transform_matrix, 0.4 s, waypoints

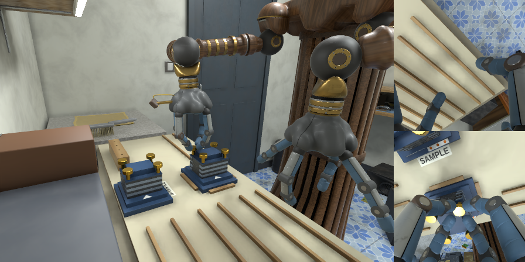R 662 83 131, -7 6 -100, -88 -47 4, 25, tips 0 -22 177, 22 0 177, 0 22 177, -23 -1 177. L 531 408 115, 0 0 -100, -100 -6 0, 88, tips 0 54 179, 146 0 158, 0 -54 179, -146 0 157. Camera 951 687 391, -42 -85 -31, -90 44 2
right matrix: 0.467 -0.881 -0.074 0.662 -0.880 -0.471 0.061 0.083 -0.089 0.037 -0.995 0.131; gripper: 0.025; thumb: 0.000 -0.022 0.177; index: 0.022 0.000 0.177; middle: 0.000 0.022 0.177; ring: -0.023 -0.001 0.177
left matrix: 0.058 -0.998 0.000 0.531 -0.998 -0.058 -0.005 0.408 0.005 0.000 -1.000 0.115; gripper: 0.088; thumb: 0.000 0.054 0.179; index: 0.146 0.000 0.158; middle: 0.000 -0.054 0.179; ring: -0.146 0.000 0.157

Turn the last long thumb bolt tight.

right matrix: 0.851 -0.520 -0.073 0.661 -0.516 -0.854 0.069 0.083 -0.098 -0.021 -0.995 0.129; gripper: 0.023; thumb: 0.000 -0.025 0.179; index: 0.025 0.000 0.179; middle: 0.000 0.016 0.179; ring: -0.016 0.000 0.179
left matrix: 0.058 -0.998 0.000 0.531 -0.998 -0.058 -0.004 0.409 0.004 0.000 -1.000 0.115; thumb: 0.000 0.055 0.179; index: 0.146 0.000 0.157; ring: -0.146 0.000 0.158
